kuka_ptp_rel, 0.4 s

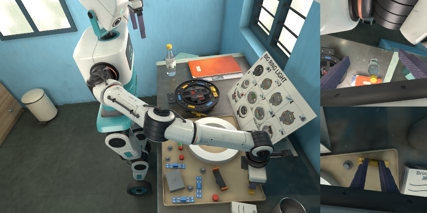R joints 94 50 -118 46 -72 68 10, 578 -536 27, 12 -4 -99, -29 -96 0, 28. L joints 133 59 -69 132 -31 111 -69, 184 223 342, 0 0 -100, -35 93 0, 128. Torso joints 405. Base. Camera 294 -822 789, -4 70 -71, 99 -6 -11

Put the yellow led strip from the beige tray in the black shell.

R: GRIP(0.0)
